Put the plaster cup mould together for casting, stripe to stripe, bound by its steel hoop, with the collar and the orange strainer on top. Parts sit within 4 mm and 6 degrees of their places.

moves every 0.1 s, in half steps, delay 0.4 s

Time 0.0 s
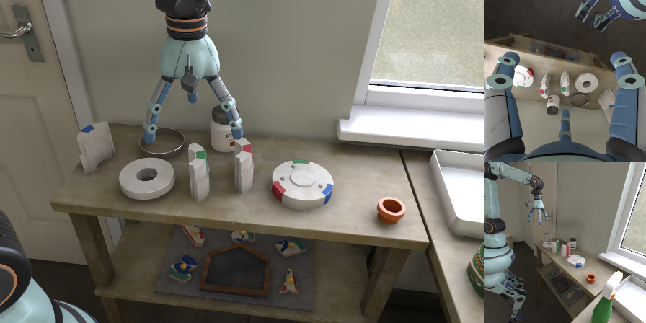C538 R481589390500600500407499538142t500418647i571541647m429541647e416512334

hold
B502498500
B505492500
B510485500
B516478500
B520472500
B522469501
B523468501
B522468500
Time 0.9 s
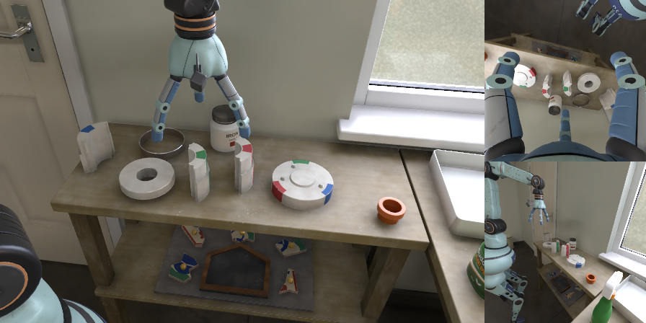C538 R486589391500600500407500538142t500418647i571541647m429541647e420512335

B520471500
B517476500
B513482500
B508489500
B503495500
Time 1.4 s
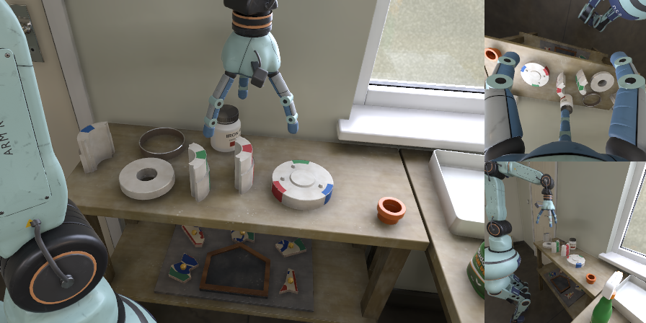C538 R506589396499600500407499538142t500418647i571541647m429541647e440512339

hold
hold
hold
hold
hold
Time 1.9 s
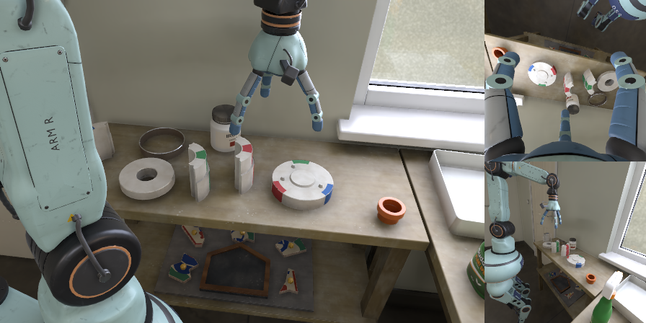C538 R515590398499600500407499538142t500418647i571541647m429541647e450512342

hold
R497500500t500501500i499500500m501500500
R485506508t500512500i490494500m510494500
R469514520
R441524536t500511500i491495500m509495500
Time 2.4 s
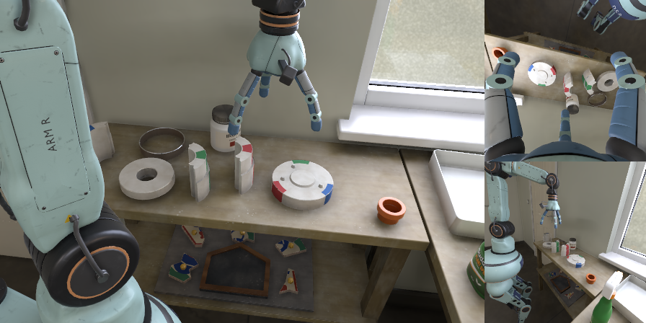C538 R515589398500600500407499538142t500418647i571541647m429541647e450512341

R418534550t500507499i491495499m509495499
R403542558500502500500t500506500i491495500m509495500
R398544559t500505500i491495500m509495500
R398544559501502501500t500506500i490494500m510494500
R400542561t500507500i490494500m510494500
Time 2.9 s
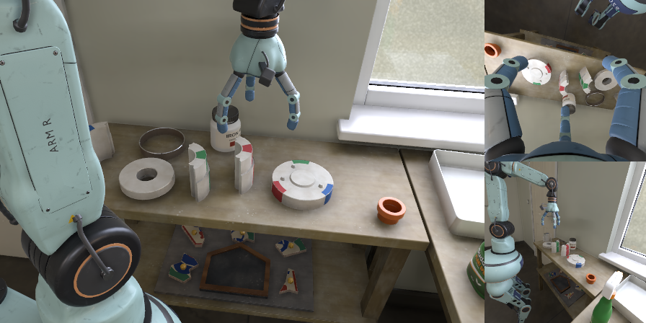C538 R505593403500600500407500538122t500431647i560535647m440535647e449512340

R399542562t500508500i490494500m510494500
R397544561501502501500t500508500i490494500m510494500
R398544559t500508500i490494500m510494500
R397544561502502504500t500508500i495497500m505497500
R400544561502502504500t500508500i495497500m505497500
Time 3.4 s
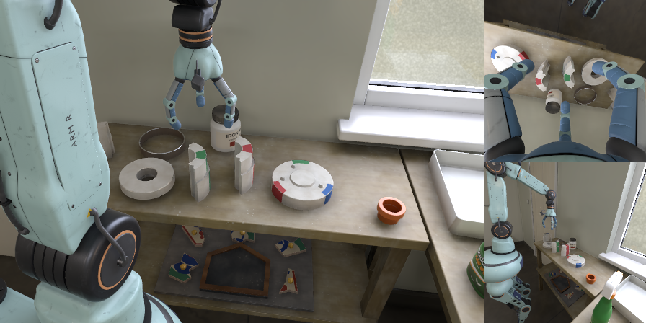C538 R478605419501600499408501539094t500441647i546526647m454526647e452512341

R399544562501502501500t500511500i497498500m503498500
R397544561501502501500t500503500i494497499m506497499
R397544561t500515497i479488493m521488493
R400544561501502501500t500503499i496498499m504498499
R397544561500504503500t500516496i485492495m515492495
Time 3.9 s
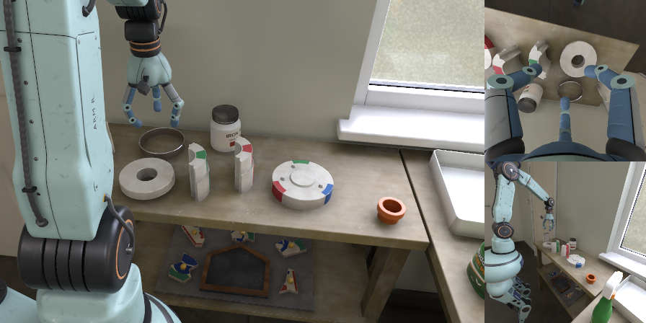C538 R453616434500600499409500541072t500451647i536521647m464521647e454515356

R397544561t500498501i511506503m489506503
R400544561
R403544561
R407540556501502501500t500497501
R430532542
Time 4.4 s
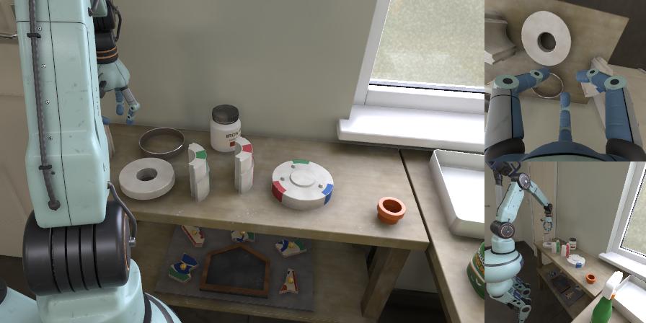C538 R422629451500600499410501543040t500467644i522513644m478513644e445522377

R456520528
R481510512
R495504503
R499500501501500501500
hold
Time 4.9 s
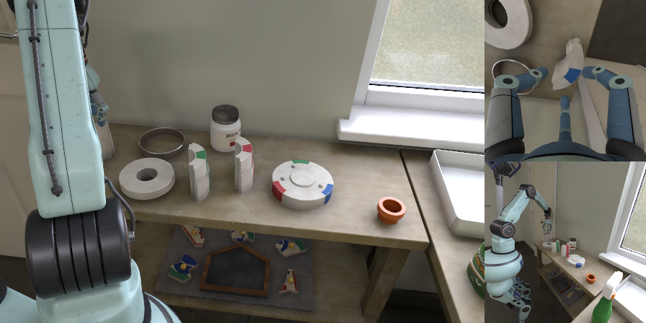C538 R399639465500600499410501544060t500462646i533519646m467519646e432535394

hold
hold
R497510497t500505500i496498500m504498500
R493524496
R494540497t500505500i496498500m504498500
R496550499t500505500i496498500m504498500
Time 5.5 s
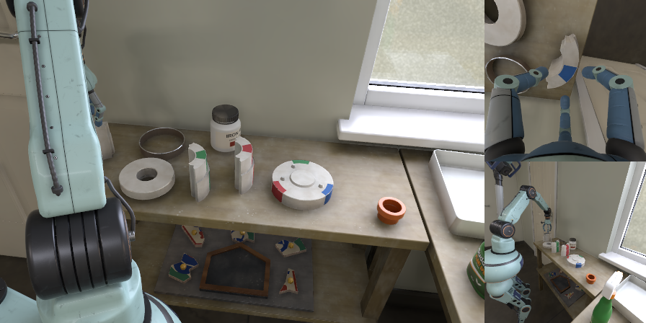C538 R398639466500600500410500544061t500462647i533519646m467519646e431537396

R500544500t500505500i496498500m504498500
R500530500t500505500i496498500m504498500
R500514500t500505500i496498500m504498500
Rt500505500i496498500m504498500
Rt500505500i496498500m504498500
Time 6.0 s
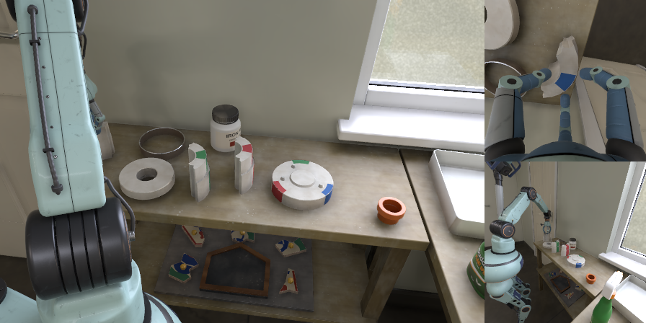C538 R396647465500600500410500544051t500467646i529517646m471517646e429540398

Rt500505500i500499500m499500500
Rt500505500i501500500m499500500
Rt500502500
Rt500503499i493496498m507496498
Rt500507496i486492495m513492495
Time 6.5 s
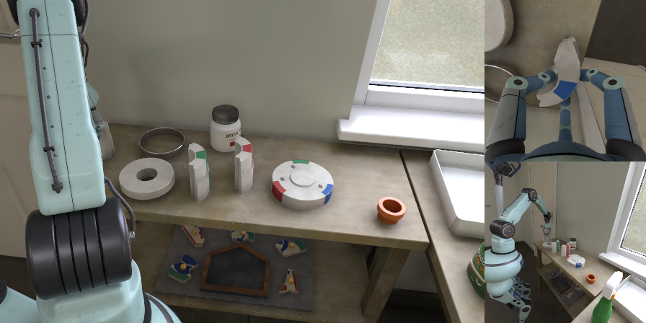C538 R396651465499600500410500544039t500475646i525515647m475515647e429541400

Rt500511495i482490493m517490493
Rt500511495i484491493
R500496500i486492493m514492494
R501482499
R507462498500506500500i487491494
R527434494500518500500
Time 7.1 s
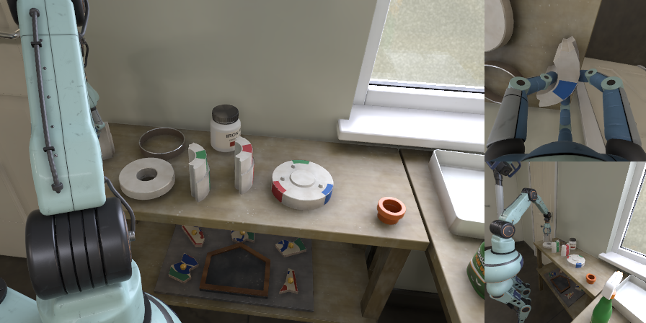C538 R396651465499600500410500544033t500478646i523513646m477513646e429541400

R550412489500528500500
R576412484500538500500
R594424482499546499500
R607438480499554499500
R611448478500560497500
